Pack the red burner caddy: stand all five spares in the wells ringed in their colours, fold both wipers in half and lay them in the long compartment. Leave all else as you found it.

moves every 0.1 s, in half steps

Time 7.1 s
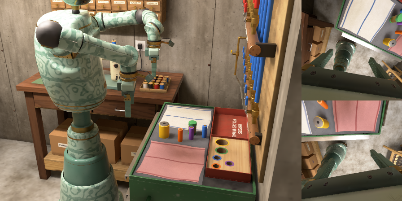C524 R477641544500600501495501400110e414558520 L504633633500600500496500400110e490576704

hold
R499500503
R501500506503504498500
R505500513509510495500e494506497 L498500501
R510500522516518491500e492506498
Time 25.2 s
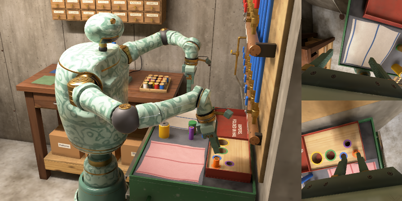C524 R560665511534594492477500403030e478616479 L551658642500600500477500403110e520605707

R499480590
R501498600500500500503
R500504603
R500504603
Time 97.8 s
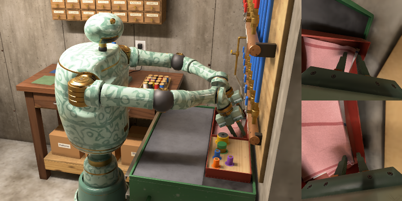C524 R599684564551585487583447480032e509625534 L611684609551585487582447480037e537631672

R492458502501500497500e500466479 L495452503501500502500
R470460512500500500484 L474436507502500508506
R458492519 L470434508502500508500
R468528520501500502480 L478456505502500508500
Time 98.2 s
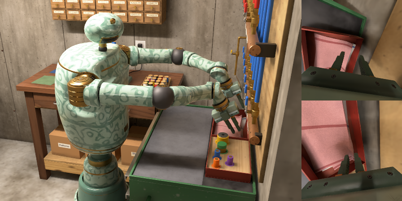C524 R593680567552585487582447480012e509620529 L607672611548587488585451479043e537624674

R489540509 L492480502
R511534499
R527516492
R536502491
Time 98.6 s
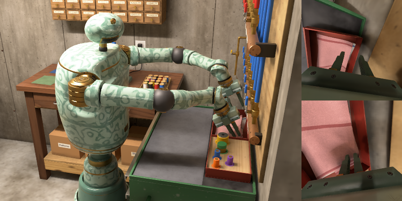C524 R596686566551585488583448480012e509624532 L606671610546588489585453479043e537622674

R540500489
R525482491500500500513
R497450495499500503500
R472432499501500506519
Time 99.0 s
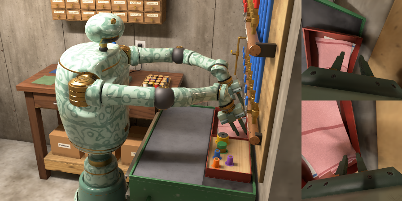C524 R599679565549586488584449480040e510624536 L606671611546588489586453479043e537622674

R462430501502500508500
R467448502502500508500e495460471
R482476501
hold
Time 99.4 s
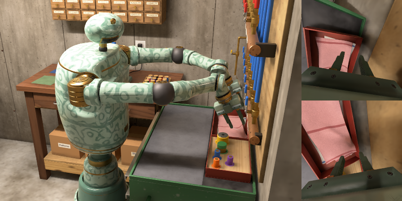C524 R594671565546588489586453479044e509616530 L606671611546588489585453479043e537622674

L498498501
hold
R498496501
hold
hold
